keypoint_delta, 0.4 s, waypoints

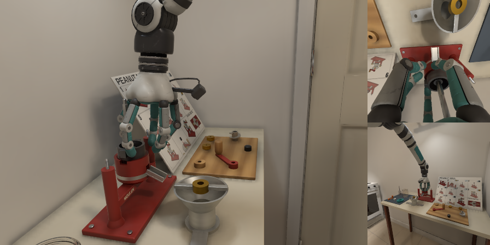R -82 185 524, -12 99 -5, -95 -13 -29, 72, tips 0 -22 147, 21 -7 147, 35 43 149, -34 42 149, -21 -7 147. Base. Camera 320, -2 27 96, 100 6 0

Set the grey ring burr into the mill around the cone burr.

R498500500486498496514502504t500500500i500500500m493498500r508498500l500500500 B499501500
